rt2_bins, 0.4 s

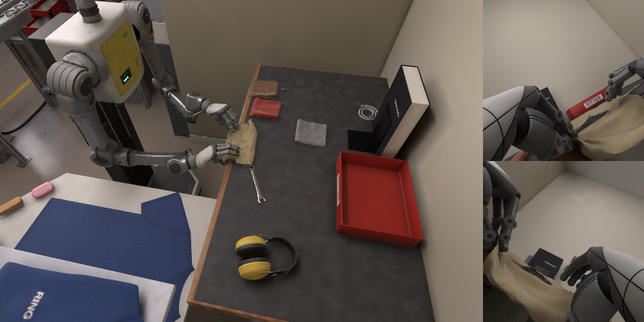R 571 -158 910, 87 28 -42, 42 7 91, 75, tips 11 6 134, 25 96 135, 6 97 135, -12 97 132. L 551 -18 934, 71 -32 -63, -62 16 -77, 0, tips 17 -43 135, 29 -52 135, 8 -54 136, -11 -48 129. Base. Camera 761 -887 1820, -12 61 -78, 98 19 -1

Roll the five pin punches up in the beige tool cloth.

0 127 128 131 127 133 128 83 128 131 128 128 125 128 128 125 128 128 126 128 128 128 128 128 128 128 254 128 128 128 128 128 128 128 128 128 128 128 128 128 128 128
